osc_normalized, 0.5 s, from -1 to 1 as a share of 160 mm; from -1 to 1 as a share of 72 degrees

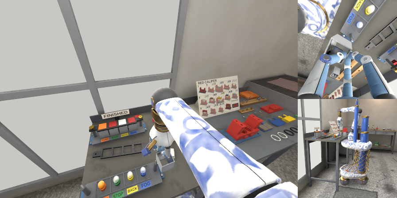R 263 78 1048, 0 -4 -100, 96 29 -1, 0, tips 0 -10 146, 5 4 146, -6 4 146. Base. Head -4 34. Camera 28 145 1465, 83 -5 -56, -6 -100 0

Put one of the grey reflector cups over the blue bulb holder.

[0.033, 0.466, -0.180, -0.016, -0.003, -0.041, 0.87, 0.000, 0.000, 0.000, 0.000, 0.000, 0.000, 0.000, 0.000, 0.000, 0.000, 0.000, 0.000, 0.000, 0.000]
